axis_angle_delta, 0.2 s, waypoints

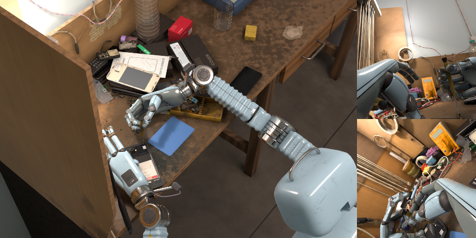R 785 -1 861, -53 85 3, 81 52 -28, 4, tips 17 76 127, 24 94 124, 7 100 128, -11 108 123, -28 111 106. L 791 80 822, 59 -55 -60, -73 -6 -68, 108, tips 15 -30 126, 25 -155 128, 6 -155 127, -9 -63 72, -21 -61 62. Camera 79 683 2145, 39 -47 -79, -77 -64 0

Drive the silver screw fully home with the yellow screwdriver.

right position: -0.1 -0.1 -0.1; gripper: 0.0; thumb: 0.2 0.7 -0.2; index: -0.1 -0.8 -0.3; middle: 0.1 0.0 0.0; ring: 0.0 0.0 0.0; little: 0.0 -0.1 0.0
left position: 0.1 0.0 -0.1; rotation: 0.11 -0.97 0.23 0.2; thumb: -0.1 0.2 0.0; ring: 0.0 0.0 0.0; little: 0.1 0.0 0.0
